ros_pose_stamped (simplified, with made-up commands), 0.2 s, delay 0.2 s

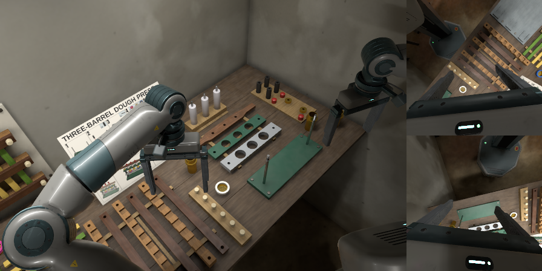R 450 -267 320, 0 0 -100, 0 100 0, 128. L 465 242 311, -19 6 -98, 32 95 0, 128. Base. Camera 25 287 997, 64 -18 -75, -34 -94 -6
right_pose: {position: {x: 0.4497, y: -0.2673, z: 0.3201}, orientation: {x: 0.000, y: -1.000, z: -0.001, w: 0.001}}
right_gripper: {position: 0.1280}
left_pose: {position: {x: 0.4650, y: 0.2417, z: 0.3113}, orientation: {x: -0.163, y: -0.982, z: -0.016, w: 0.099}}
left_gripper: {position: 0.1280}
base: {forward: 0.0000, left: 0.0000, turn_left: 0.000}

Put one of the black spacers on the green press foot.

right_pose: {position: {x: 0.4484, y: -0.2648, z: 0.3211}, orientation: {x: 0.000, y: -1.000, z: 0.000, w: 0.001}}
left_pose: {position: {x: 0.4637, y: 0.2440, z: 0.3112}, orientation: {x: -0.163, y: -0.982, z: -0.017, w: 0.099}}
base: {forward: 0.0060, left: -0.0123, turn_left: 0.036}
